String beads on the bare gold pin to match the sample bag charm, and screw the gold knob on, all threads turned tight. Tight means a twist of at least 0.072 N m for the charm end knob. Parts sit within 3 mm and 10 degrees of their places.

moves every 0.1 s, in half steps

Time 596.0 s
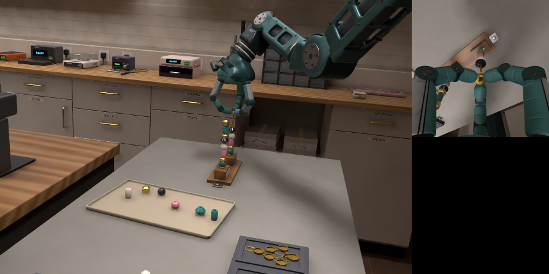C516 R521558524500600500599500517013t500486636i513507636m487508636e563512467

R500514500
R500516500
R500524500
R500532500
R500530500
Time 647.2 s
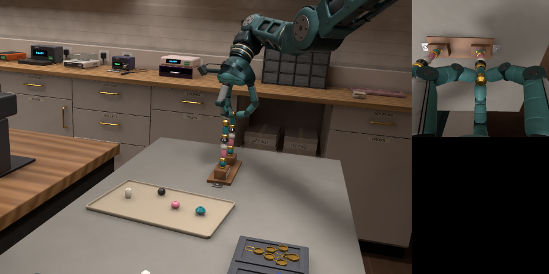C516 R521560524500600500570500572014t500485637i514508637m487508638e559499476

R502502499500590500500t500501498i497499498m503498497
R502502499500608500500t500502497i496498497m504498496
R499502498500610500500
R499500498503610501500
R499500498502610499500m503498498
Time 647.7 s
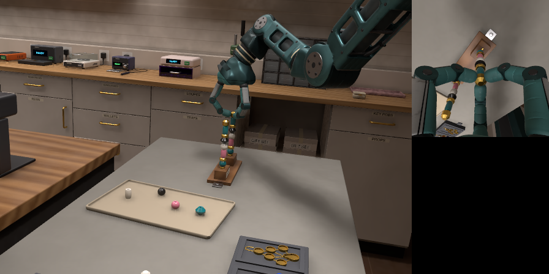C516 R521560523501600500598499481013t500485636i513508636m487507636e564516463

R499500498500610500500
R499498498501602502500
R499498498501564502500
hold
hold
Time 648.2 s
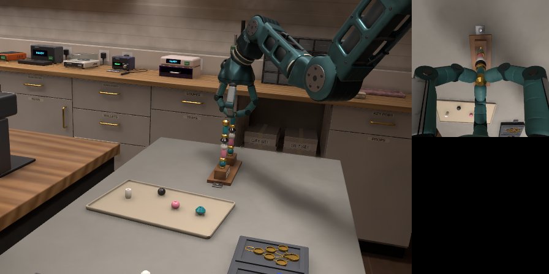C516 R521560523500600500571500429013t500485636i513508636m487507636e563521455

R500500500
Rt500501500i498499499m502499499
R500500500500496500500i499500500m501500500
R500500500500486500500t500499500i501500500m499500500
R500500500500450500500i501501500m499501500
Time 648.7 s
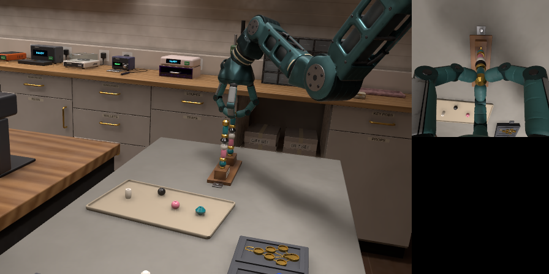C516 R521560523500600500577500436015t500485636i514508637m486508637e563521455

R502500499499412498500t500498499i502501499m498501499
R501500502500394500500t500498500i502501500
R501500502500392500500t500498500
R500500500500390500500m499501500
R498500501498390501500
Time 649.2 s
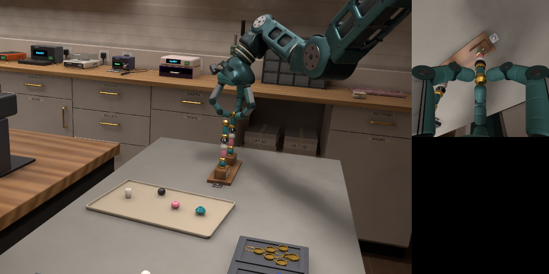C516 R521560523501600500596499529019t500482636i516509636m485509636e563513466

R498500501498390501500
R498498501501400502500t500503500i498499500m502499500
R499498498501440502500t500505500i496498500m504498500
R500500500498492501500
R500500500499548498500t500504500i496497500m504498500
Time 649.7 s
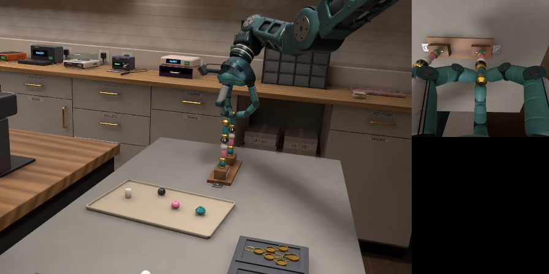C516 R521560524500600500570500571014t500486636i514508637m486508637e559499476

R502500499501588497500t500500499i498499498m502499498
R501502497500606500500t500501498i496498497m503498497
R500502500501612502500
R500500500501612502500i497498498
R499500498500610500500
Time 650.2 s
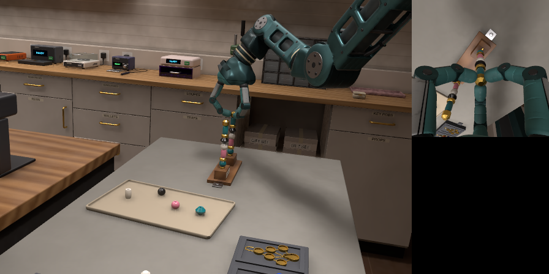C516 R521560524500600500598500480013t500486636i513508636m487508636e564516463

R499500498500608500500
R499498498502602499500
R499498498503564501500
hold
hold
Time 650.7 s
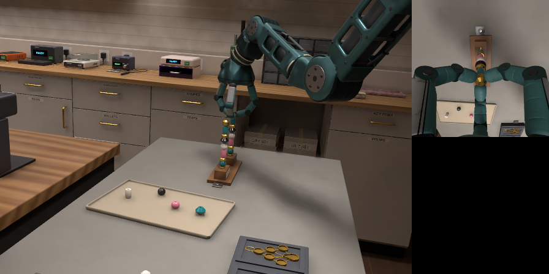C516 R521560523500600501571501429013t500486636i513508636m487508636e563522455

R500500500
Ri498499499m502499499
Rt500501500i499500500m501500500
R499500498500498500500t500499500i501500500m499500500
R499500498500496500500t500498500i501501500m499501500
R502500499497488499500t500497500i502501500m498501500
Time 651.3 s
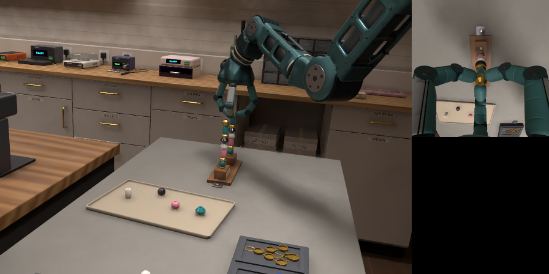C516 R521560523500600501572501431016t500484636i515508637m486508636e563522455

R503500501497452499500
R500500500500412500500
R500500500501394502500t500499500m499501500
R501500502500392500500t500499500
R501500502500390500500
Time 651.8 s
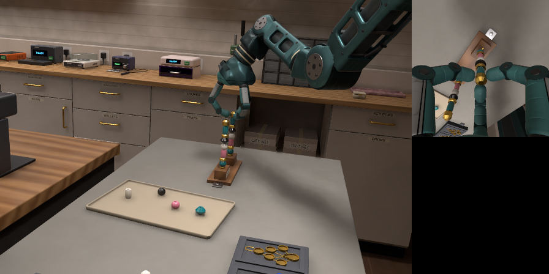C516 R521560523501600500600499498020t500482636i516509637m484509636e564515463

R499498503498390501500
R498498501498390501500
R498498501500398500500t500503501i497498500m502499500
R499500498500438500500t500505501i495497500m504498500
Rt500505500
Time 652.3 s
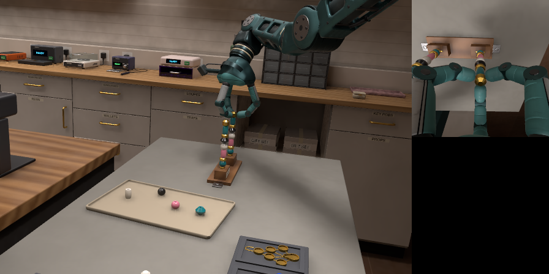C516 R521560524500600500564500576016t500484637i514508637m485509637e558498476

R502500499500502500500t500505500i495497500m504497500
R500500500500514500500t500502498i496498497m503498498
R500502500500550500500t500505495i491495492m508495493
R500502500500588500500t500509492i487492488m513493489
R500500500500606500500m513492489
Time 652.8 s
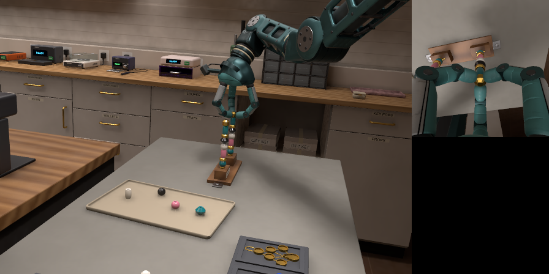C516 R521560524501600500587500550011t500486636i512507636m487507636e561506471

R501498497500608500500
R501498497501610502500m512493491
R501500497503610501500i488493491
R499500498500608500500t500508495
R499500498500602500500t500506496i491495493m510494493
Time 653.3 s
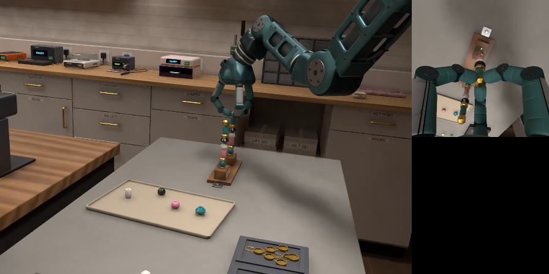C516 R521560523500600500588500452011t500487635i511507635m487507635e564520458

R497500499500562500500t500502499i497498498m504498498
Rt500499500i501500500m499500500
R500500500500500500500t500499500
R502500499500488500500t500498500i501501500m499501500
R502500499500452500500t500498500i502501500m498501500
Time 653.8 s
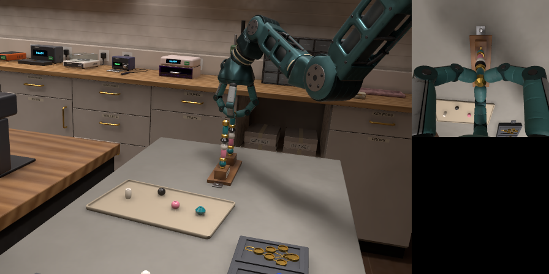C516 R521560523500600500574500433015t500485636i513508636m485508636e563521455

R500500500499412498500t500498499m498501499
R500500500500394500500i501501499
R501500502500392500500t500499500i502501500m499500500
R501500502500390500500t500499501
R499500503498390501500t500499501m500500501
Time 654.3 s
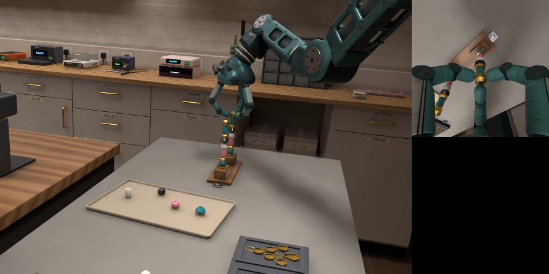C516 R521560523501600500598499519020t500482635i516509636m484510636e563512466

R498500501498392501500t500499501
R498498501499398503500t500502501i498499501m502499501
R499498498500438500500t500505500i496498500m504498500
Rt500505500m504498500
R499500498500502500500t500504500i495497500m504497500
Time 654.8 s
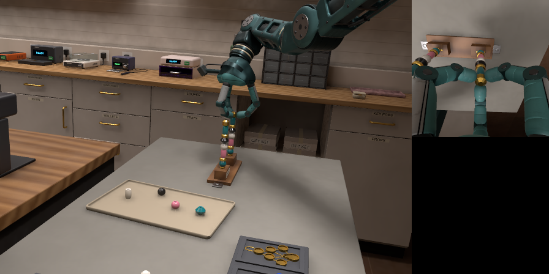C516 R521560523500600500564500577014t500485636i514508637m486508637e558498476

R500500500500512500500t500501499i497499498m503499498
R501502502500542500500t500504496i492496494m508496494
R500502500500574500500t500508493i488493490m512493490
R502500499500588500500t500509493i488493490m513493490
R501498497500592500500
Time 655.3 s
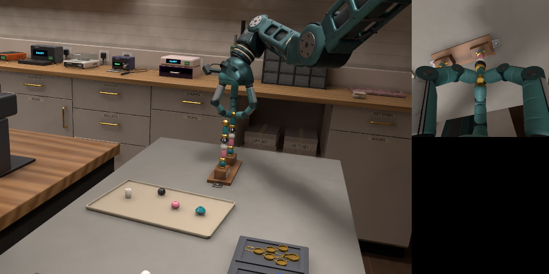C516 R521560524501600500592500540011t500487635i512507635m487507636e562508470

R501498497501592502500t500508495
R499498498501592502500
R499498498500592500500
R499500498500586500500
R500500500500554500500
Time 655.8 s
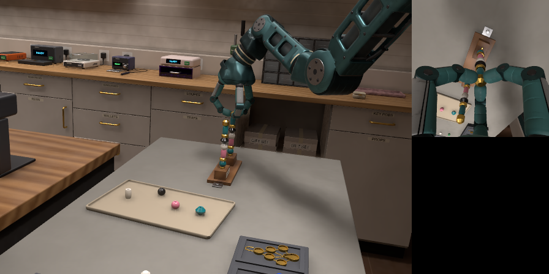C516 R521560523500600500590500457011t500487635i512507635m487507636e564520458

hold
R500498500502504499500
hold
R500498500500500500500
R499500498500504500500
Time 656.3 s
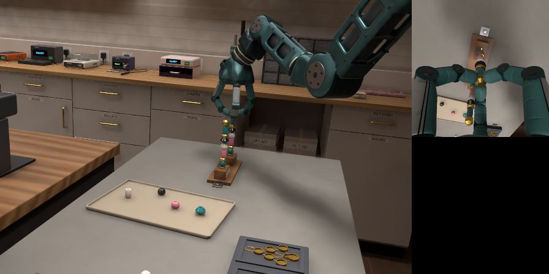C516 R521560524500600500587500450011t500487635i512507635m487507636e564520457

R501500497500530500500
R501500497500552500500
R500498500500538500500
R500498500500514500500
hold
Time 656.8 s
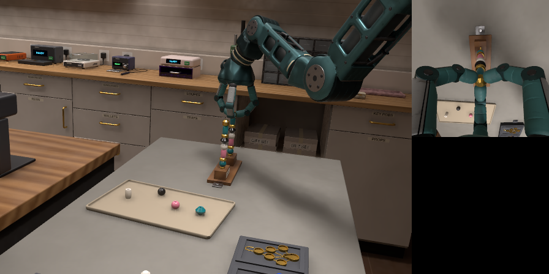C516 R521560523500600500571500429011t500487635i512507635m487507636e563521455

hold
hold
Rt500506496i491495493m509494493
Rt500502499i497498498m504498498
Rt500499500i501500500m500500501
Rt500499500m499500500
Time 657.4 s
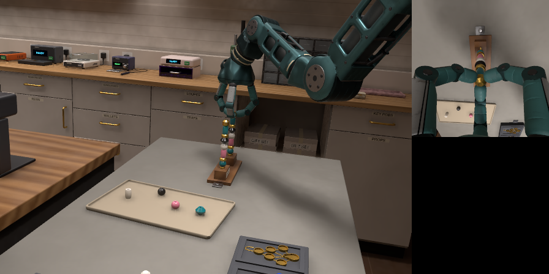C516 R521560523500600500571500429014t500485636i513508636m486508637e563521455

Rt500498500i501501500m499501500
Rt500498499i502501499m498501499
Rt500496499i503502499m497502499
hold
Rt500498501i502501501
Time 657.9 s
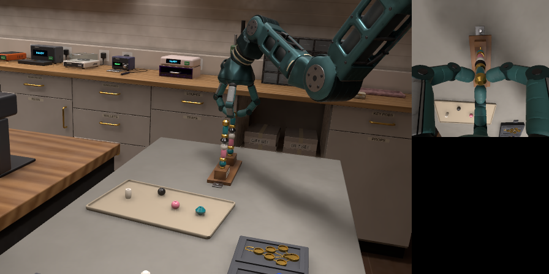C516 R521560523500600500571500429022t500481635i516509635m483510636e563521455

Rt500499501
Rt500499501i501501501m500500501
Rt500499501m500500501
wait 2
R500500500500460500500t500501499i499499499m502499499
R500500500500420500500t500504498i495497497m505497497
R500500500500404500500t500502499i498499499m502499499
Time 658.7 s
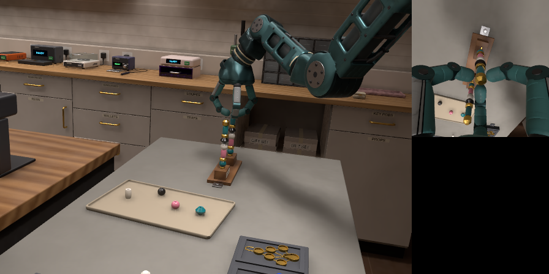C516 R521560523500600500592500460018t500482635i515509635m485509635e564520458

R500500500500404500500t500504498i495497497m505497497
R501500502500404500500t500499501i502501502m498501502
R499500503498410501500t500501502i500500502m500500502
R498498501498446501500t500500501i500500501m500500501
Rt500505497i493496496m507496496
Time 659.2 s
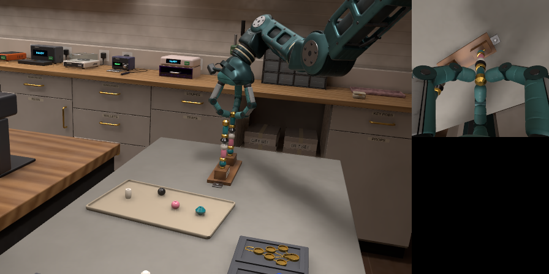C516 R521560523500600500596500528016t500483636i514508636m486508636e563511468

R502500499500502500500t500509494i488493492m513493491
R502500499500512500500t500499501i501501501m499500501
R500500500502548499500t500502500i497498499m503498499
R500500500502584499500t500506497i492495495m508495494
R499500498500602500500t500509494i488493491m512493491
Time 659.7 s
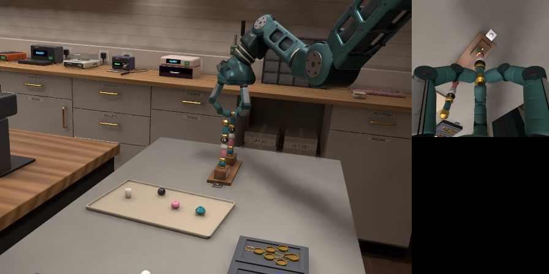C516 R521560524501600500599499485012t500485635i512507635m488507635e564516463

R499500498501596502500
R499498498501562502500
hold
hold
hold
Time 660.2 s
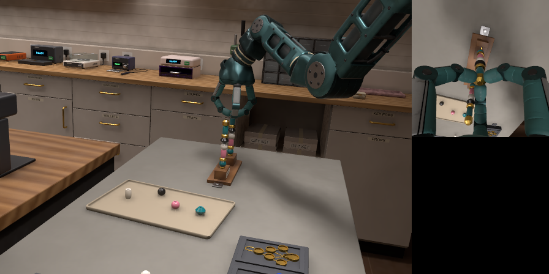C516 R521560523500600500587500450012t500485635i512507635m488507635e564520457

R500498500500530500500
R500498500500554500500
R499498498500540500500
hold
R498500501500504500500
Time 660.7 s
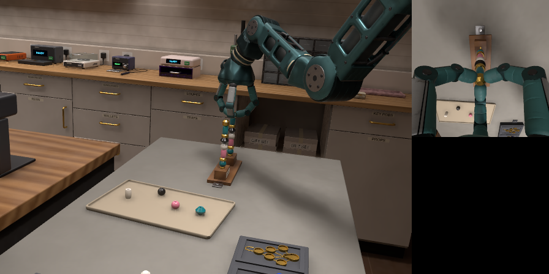C516 R521560523500600500571500430012t500486635i513507635m488507635e563521455

hold
hold
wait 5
Rt500504497i494496496m506497496
Rt500499500i499500500m501500500
Ri501500500m499500500
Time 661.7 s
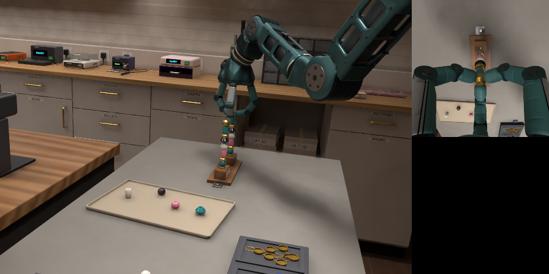C516 R521560523500600500571500429012t500485635i513507635m488507635e563521455

Rt500498500i502501500m499501500
Rt500498500i502501500m498501500
Rt500497500i502501500m498501500
Ri502501500m497501500
Ri502501500
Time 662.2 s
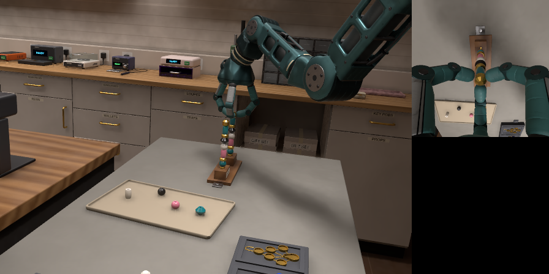C516 R521560524500600500571500429019t500481636i515509636m485509636e563521455

Rt500499500m498501500
Ri501501501m498501501
Rt500499501
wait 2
R500478500
R502454499502500499500t500498500i503502500m498501500
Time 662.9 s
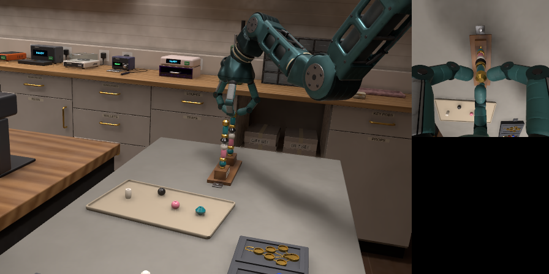C516 R521557524500600500571500429023t500480637i517510636m483510636e563521455

R503440494505498502500t500492500i508504500m493504500
R507440487512494505500t500487501i511507501m489506501
R509452483521490509500
R512464480527486512500
R514470476530486513500
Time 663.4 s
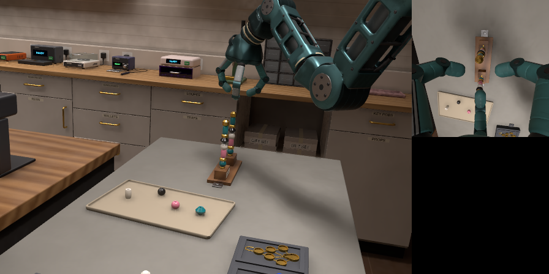C516 R523544520491598518576518437048t500467638i528516637m472516637e566525451

R514470476530486513500
R512472477530486513500
R512472477530486513500
R513472479529486511500
R513474479527488512500
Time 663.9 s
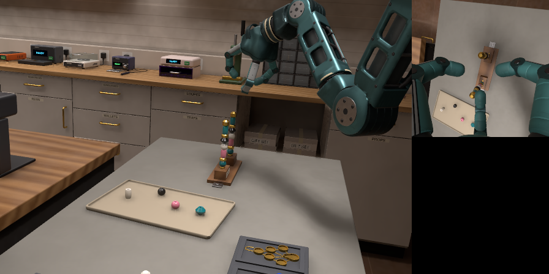C516 R526535515477587543579543456049t500466638i528516637m472516637e574533437

R509480483521490509500
R506486490515494506500
R503494496
R502500499503500501500
hold
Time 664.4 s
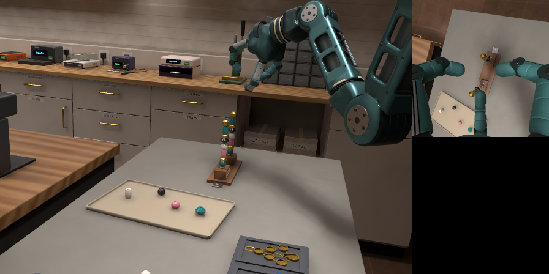C516 R527533513472582550579550463049t500466638i528516637m472516637e578536430

hold
hold
hold
hold
hold
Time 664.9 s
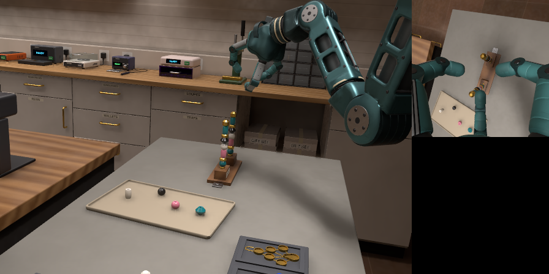C516 R527533513472582550579550463049t500466638i528516637m472516637e578536430

hold
hold
hold
hold
hold
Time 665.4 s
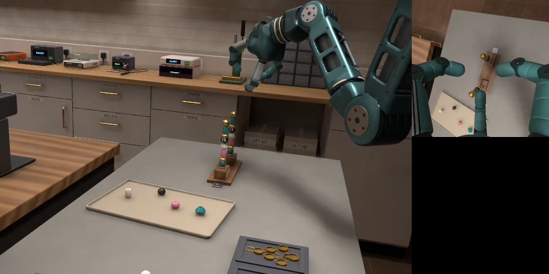C516 R527533513472582550579550463049t500466638i528516637m472516637e578536430

done
